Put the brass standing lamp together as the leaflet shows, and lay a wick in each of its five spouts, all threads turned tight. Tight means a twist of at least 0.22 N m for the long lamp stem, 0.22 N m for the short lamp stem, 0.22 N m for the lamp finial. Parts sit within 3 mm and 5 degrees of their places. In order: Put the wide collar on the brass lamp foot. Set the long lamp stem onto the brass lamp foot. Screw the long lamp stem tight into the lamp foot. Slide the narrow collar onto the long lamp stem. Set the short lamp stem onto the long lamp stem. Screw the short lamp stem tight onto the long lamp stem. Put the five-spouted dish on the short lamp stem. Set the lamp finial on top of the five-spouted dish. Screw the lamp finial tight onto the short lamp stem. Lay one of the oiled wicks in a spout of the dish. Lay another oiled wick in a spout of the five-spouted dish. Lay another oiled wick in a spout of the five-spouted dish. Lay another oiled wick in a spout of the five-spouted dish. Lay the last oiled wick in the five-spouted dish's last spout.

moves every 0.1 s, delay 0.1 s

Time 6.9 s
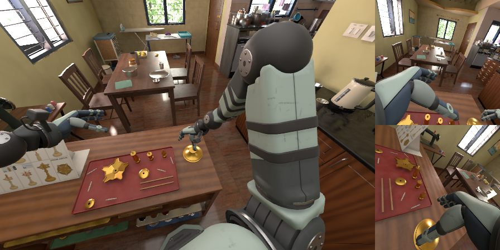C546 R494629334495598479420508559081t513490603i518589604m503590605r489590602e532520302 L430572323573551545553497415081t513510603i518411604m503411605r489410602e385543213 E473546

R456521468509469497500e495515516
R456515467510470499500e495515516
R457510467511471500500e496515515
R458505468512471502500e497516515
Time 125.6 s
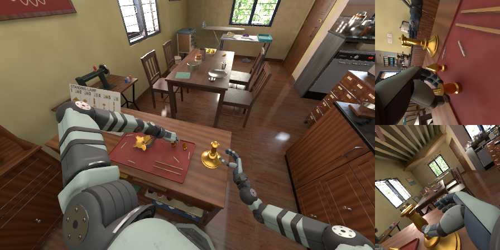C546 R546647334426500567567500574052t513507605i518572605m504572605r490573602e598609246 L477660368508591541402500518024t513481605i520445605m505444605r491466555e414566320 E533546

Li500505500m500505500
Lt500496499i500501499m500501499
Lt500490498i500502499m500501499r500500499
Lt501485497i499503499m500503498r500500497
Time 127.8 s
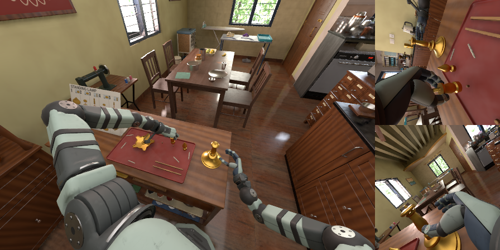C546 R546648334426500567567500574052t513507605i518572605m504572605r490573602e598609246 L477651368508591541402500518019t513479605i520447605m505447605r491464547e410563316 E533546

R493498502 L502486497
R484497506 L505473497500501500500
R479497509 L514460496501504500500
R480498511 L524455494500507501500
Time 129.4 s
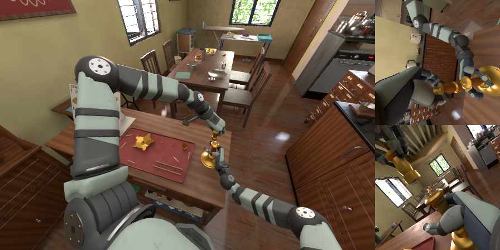C546 R527646349426500567567501574038t513513605i518564606m504563605r490564602e582612257 L536614344525591533424498565019t513478605i520447605m505447605r491464547e448536322 E533546

Rt500504500i500495500m500495500r500495500 L501512498
Rt500504500i500494500m500495500r500495500
Rt500505500i500494500m500495500r500495500
Rt500505500i500494500m500495500r500495500
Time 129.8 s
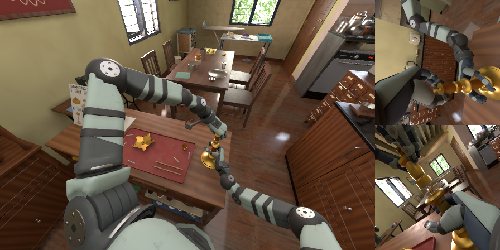C546 R527646348426500567567501574029t513517605i518559606m504558606r490559602e583612257 L537617343526591533424498565019t513478605i520447605m505447605r491464547e450537322 E533546

Rt500505500i500494500m500494500r500495500
Rt500505500i500494500m500494500r500495500
R500499499t500505500i500494500m500494500r500495500
Rt500505500i500494500m499494500r500495500
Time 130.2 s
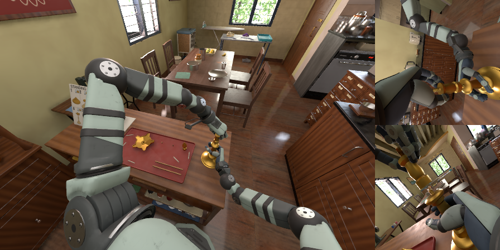C546 R527646349426500567567501574014t513524605i518550606m504550606r490552602e583612257 L537617343526591533424498565019t513478605i520447605m505447605r491464547e450537322 E533546

Rt500505500i500494500m499494500r500495500
Rt500506500i500493500m500494500r500495500
Rt500506500m500495500r500495500
Rt500506499i500498499m500497499r500495500
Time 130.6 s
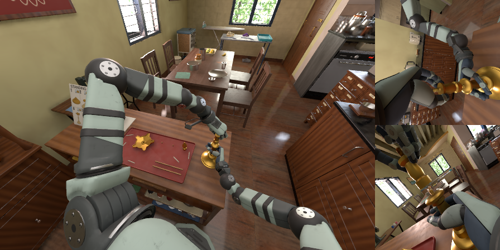C546 R527646349426500567567501574003t513529605i518546606m503544606r490547602e583612257 L537617343526591533424498565019t513478605i520447605m505447605r491464547e450537322 E533546

R499502497t500506499
R499504496t500502499i500497499m500499499r500496500
R500506497t500508497i499493498m500497499r500495500
R500506498t501514494i499488496m501495498
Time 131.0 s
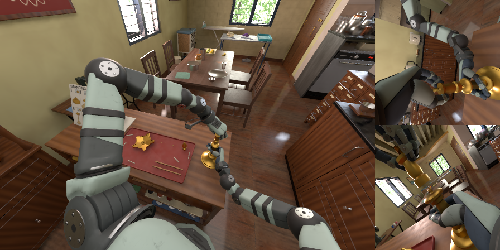C546 R527647349426500567567500574000t513534604i518545606m503542605r490542603e582613257 L537617343526591533424498565019t513478605i520447605m505447605r491464547e450537322 E533546

R499505498t502519491i498485494m501494497
hold
Ri496486493
Rt501514494 Li498507498
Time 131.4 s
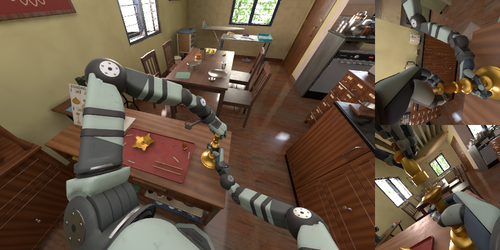C546 R527648349426500567567501574000t514540601i522541605m504537603r490538602e582613257 L537617343526591533424498565019t513478605i520447605m505447605r491464547e450537322 E533546

Rt501513494 L500499498
Ri496487494 L500501498
L500504498
L500505498
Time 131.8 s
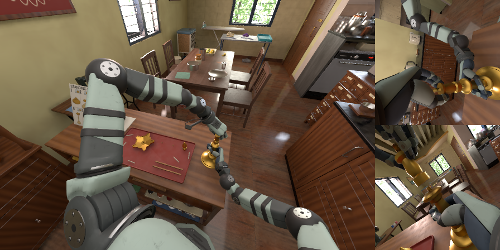C546 R527648349426500567567501574000t513540601i518543605m504537603r490538602e582613257 L537618343526591533424498565019t513478605i520447605m505447605r491464547e450537323 E533546

Rt503512495i499483493 L500505499
L500503499e501506504
L500502498
Ri498484493 L500501498
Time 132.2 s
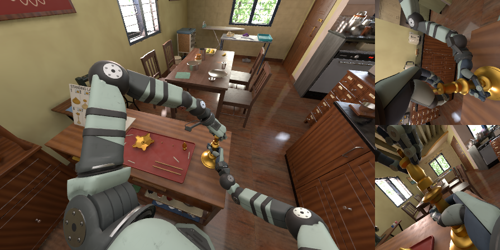C546 R527648349426500567567501574000t513540602i519544606m504537603r490538602e581613257 L537620343526591533424498565019t513478605i520447605m505447605r491464547e450539323 E533546

Rt502513494 L500500497501500500500
hold
Rt503513494i500483492
hold
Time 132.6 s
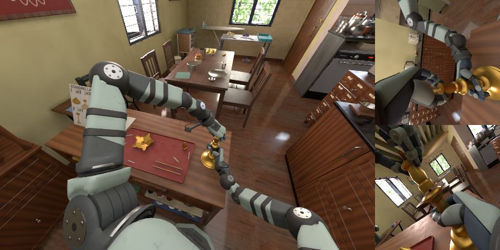C546 R527648349426500567567500574000t513539602i516544606m504537603r490538602e582613257 L537621343526591533424498565019t513478605i520447605m505447605r491464547e450539324 E533546

hold
L501499498
L501500498500501501500
L500499498500508501500
L500499499500516501500
L500499499500520500500
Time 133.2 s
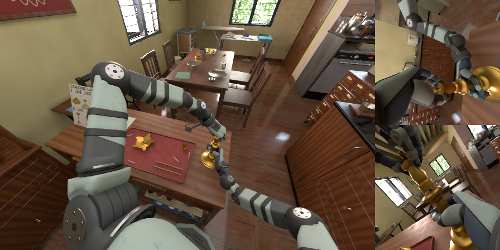C546 R527648349426500567567500574000t513539602i516544606m504537603r490538602e582613257 L537621343527591532427497569019t513478605i519447605m505447605r491464547e451539324 E533546

L500499499500520500500
L499499499500520500500t499486496m501504499
Rt502512494i500483492 L500500499500518500500t499490498i499505499m501503499
L500500499500512500500t500497499i500502499m500501499
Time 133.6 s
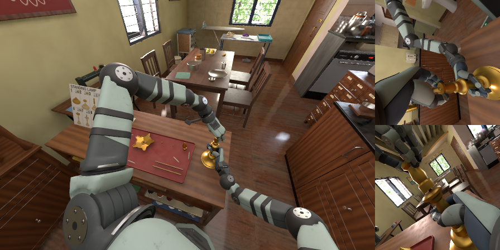C546 R527648349426500567567500574000t513539602i516544606m504537603r490538602e582613257 L537621343535591522453497588019t513478605i519447605m505447605r491464547e457541325 E533546

Lt500501500i500499500m499500500
Lm499500500
Rt502512495 Lt500501500i500499500m500499500
Lt500501500m500499500
Lt500503500i500497500m500496500
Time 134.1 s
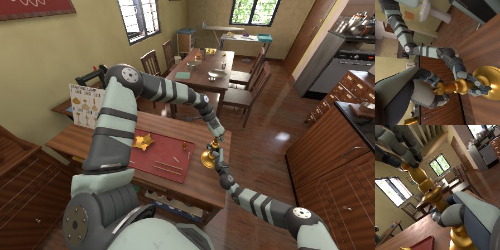C546 R527648349426500567567500574000t513539602i517543606m504537603r490538602e581613257 L537621343537591519459497591022t514480605i520445605m505446605r491464547e458542325 E533546

Lt500506500i500493500m500491500r500501502
Lt499508500i500489500m500489500r500501504
Lt499507500i500490500m501490500r500500505
Lr500501505
Lr500501504
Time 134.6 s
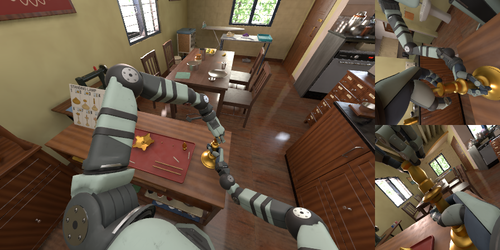C546 R527648349426500567567500574000t513539602i517543606m504537603r490538602e581613257 L537621343537591519459497591040t513488605i520435605m505435605r491465550e458542325 E533546

Lr500501504
Ri499483492
L500499498500499501500
L501498498498497504500
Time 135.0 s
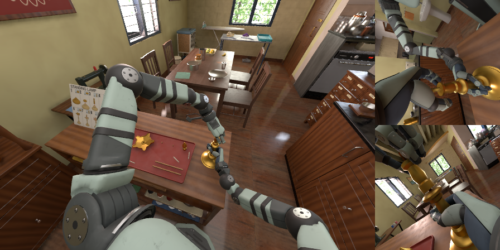C546 R527648349426500567567500574000t513539602i517543606m504537603r490538602e581613257 L537621343537591519459497591045t513490605i520433605m506432605r491466555e458542325 E533546

L501497499494494508500
L502497499492491512500t500499500
L502497499490490514500
Rt502511495 L502497499490490514500
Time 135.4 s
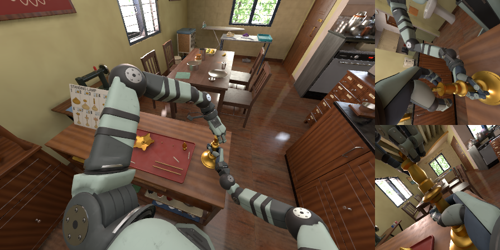C546 R527648349426500567567501574000t513540602i518543606m504537603r490538602e582613257 L537621343525596515452499588045t513489605i520433605m506432605r491466556e461541325 E533546

L501497500490489514500
L501497499492491512500
L501498499494490509500
L501499498496475505500
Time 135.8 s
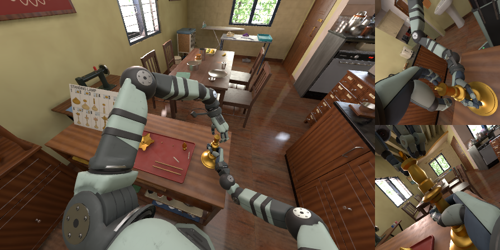C546 R527648349426500567567501574000t513540602i518543606m504537603r490538602e581613257 L537620343503600502439500579044t513489605i520433605m506432605r491466556e467543326 E533546

L500500499499458501500
L498499498500450500500e460500502
L498499498501448500500
Ri498483492 L500499499501448500500
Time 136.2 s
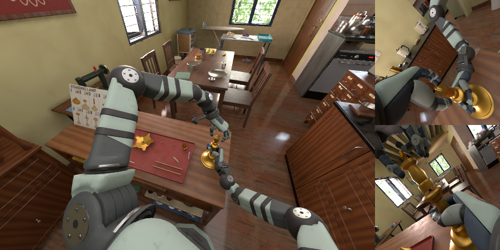C546 R527648349426500567567500574000t513540602i518543606m504537603r490538602e582613257 L537620343500600499405500531044t513489605i520433605m506432605r491466556e453542326 E533546

L501498499501448500500
L501499499501447500500
L501499499501447500500e522486493
L501498499501448500500
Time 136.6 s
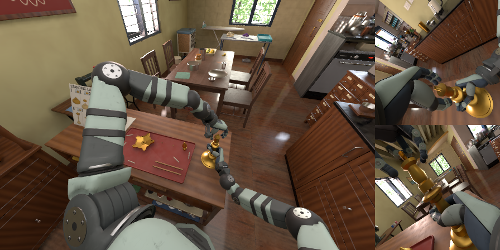C546 R527648349426500567567501574000t513540602i518543605m504537603r490538602e582613257 L537620343499600499410499456044t513489605i520433605m506432605r491466556e455537323 E533546

L500498499502448500500
L501498499502447500500
L501498499501447500500
L501499499501447500500
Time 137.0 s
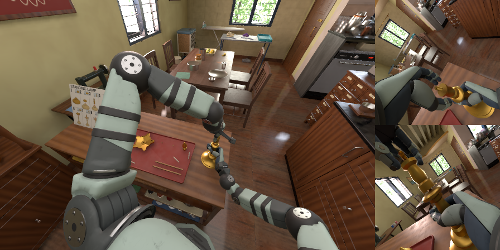C546 R527648349426500567567501574000t513540602i518543605m504537603r490538602e581613257 L537620343500600500465500406044t513489605i520433605m506432605r491466556e477532316 E533546

L500499499501447500500e563500466
L500499498501447500500e561502459
Rt503511495 L500497498501450500500e552510464
Ri497483491 L501498498501468500500
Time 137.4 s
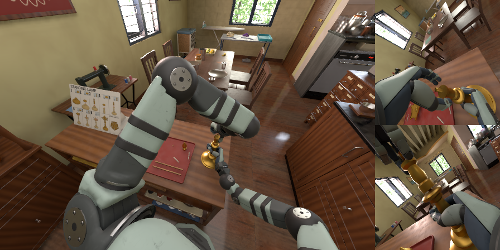C546 R527649349426500567567501574000t513540602i518543605m504537603r490538602e581614257 L536620343500600500540500408044t513489605i520433605m506432605r491466556e500533301 E533546

L500499499
hold
Ri497484492 L498499499500500500500
R500502497
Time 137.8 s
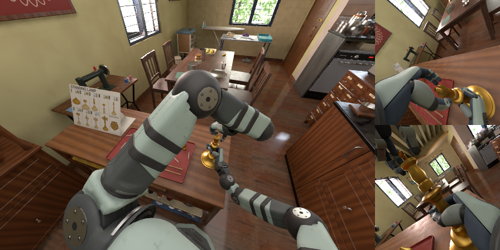C546 R527649349426500567567501574000t513540602i519542605m504537603r490538602e581614257 L536620343500600500556500417044t513489605i520433605m506432605r491466556e503535300 E533546

hold
hold
hold
L498500499
hold
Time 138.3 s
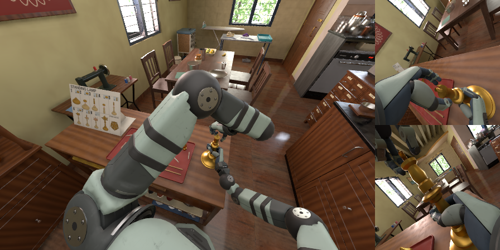C546 R527649349426500567567501574000t513540602i518543605m504537603r490538602e581614257 L537620343500600500557500418044t513489605i520433605m506432605r491466556e503535300 E533546

Ri498482491 L499500500
L499500499
hold
hold
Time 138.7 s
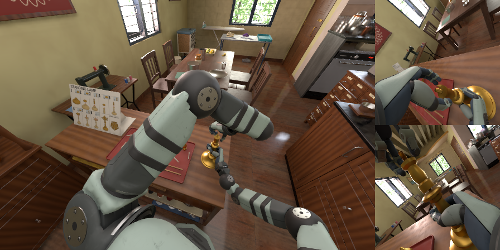C546 R527649349426500567567501574000t513539602i518543605m504537603r490538602e581614257 L536620344500600500557500418044t513489605i520433605m506432605r491466556e503535300 E533546

L499501497
Rt503510496 L499503496t500498500i500502500m500502500
L499503496t500495500i500505500m500505500
hold
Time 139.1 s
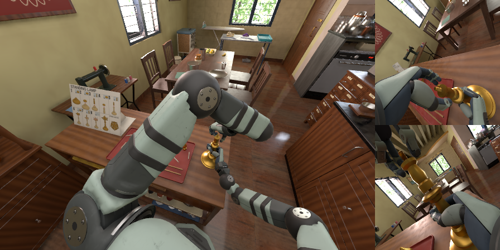C546 R527649349426500567567501574000t513539602i518543605m504537603r490538602e581614257 L536621343500600500557500418043t513489605i520433605m506432605r491466556e503535300 E533546

Lt500495500i500505500m500505500
L499499499t500496500i500505500m500505500
Lt500496500i500505500m500505500
Lt500496500i500505500m500505500
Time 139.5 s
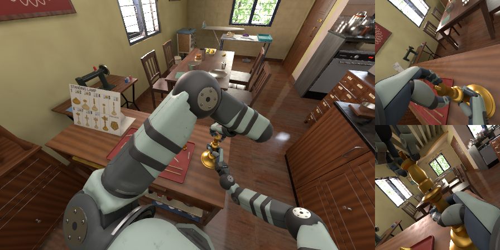C546 R527649349426500567567501574000t513539602i518543605m504537603r490538602e581614257 L536621343500600500557500418031t513483605i520439605m506439605r491466556e503535300 E533546

Lt500495500i500505500m500505500
Lt500495500i500505500m500505500
Lt500499500i500501500m500501500
Lt500493498i500503499m500503499r500500499
Lt501486496i499506498m500505497r500500497
Rt504511495 L499500498500504500500t501481494i499509497m499508496
